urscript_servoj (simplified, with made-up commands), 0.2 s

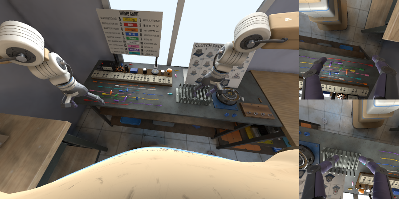R joints 110 44 -118 110 -72 8 68, 370 -316 992, 0 0 -100, 7 100 0, 50, tips 0 -34 146, 0 33 147. L joints 109 38 -114 113 -73 8 73, 365 272 995, 0 0 -100, -1 100 0, 120, tips 0 69 146, 0 -68 147. Torso joints 575. Base. Head -6 57. Camera 88 -5 1431, 53 -6 -84, -10 -99 0
right: servoj([1.9256, 0.7757, -2.0516, 1.9272, -1.2648, 0.1424, 1.1886])
right: rq_move(153)
right: set_thumb([0.000, -0.034, 0.146])
right: set_index([0.000, 0.033, 0.147])
left: servoj([1.8947, 0.6626, -1.9827, 1.9645, -1.2760, 0.1429, 1.2785])
left: rq_move(12)
left: set_thumb([0.000, 0.069, 0.146])
left: set_index([0.000, -0.068, 0.147])
set_torso([0.575])
set_base([0.000, 0.000, 0.0000])
set_head([-0.1004, 0.9998])

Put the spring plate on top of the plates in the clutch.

right: set_index([0.000, 0.034, 0.147])
left: set_index([0.000, -0.068, 0.146])
set_base([-0.009, -0.017, -0.0756])
set_head([-0.1025, 0.9999])
